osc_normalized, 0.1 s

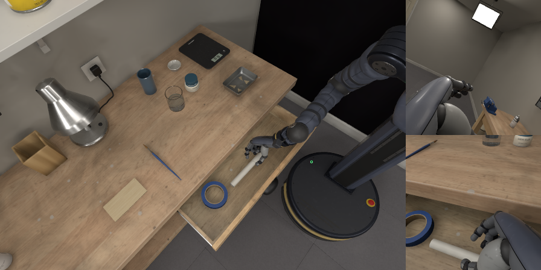R 382 -395 99, 55 11 -83, -2 -99 -14, 21, tips 15 22 124, 15 71 126, 7 44 74, -10 40 66, -21 39 60. L 573 91 542, 42 -88 -24, -89 -35 -29, 96, tips 15 12 123, 21 -106 124, 4 -106 125, -13 -107 122, -28 -104 102. Camera 759 -241 1029, -31 -37 -88, -68 73 -7

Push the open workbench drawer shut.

[-0.030, 0.071, 0.088, -0.019, -0.004, 0.014, 0.69, 0.000, 0.000, 0.000, 0.000, -0.008, 0.000, 0.000, 0.000, 0.000, 0.000, 0.000, 0.000, 0.000, 0.000, 0.000, 0.000, 0.000, 0.000, 0.000, 0.000, 0.000, -1.00, 0.000, 0.000, 0.000, 0.000, 0.000, 0.000, 0.000, 0.000, 0.000, 0.000, 0.000, 0.000, 0.000, 0.000, 0.000]
